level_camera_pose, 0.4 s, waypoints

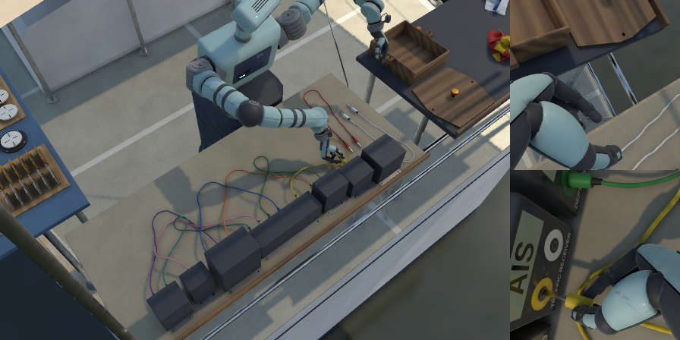R 288 1587 1062, 86 45 -23, -51 77 -39, 4, tips 14 27 104, 13 50 105, 6 37 56. L 462 1408 1427, -18 50 -85, -65 -71 -27, 18, tips 13 -18 104, 13 -61 105, 5 -36 63. Base. Camera 1628, -3 84 54, 100 3 0
R572897516586545477449577461004t500500500i500500500m500500500 L615852607482550415435429473018t500500500i500500500m500500500 B500500500

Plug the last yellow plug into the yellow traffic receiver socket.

R573897515586545476449577461000t501504499i501495499m500500499 L615852607482550415435429472018
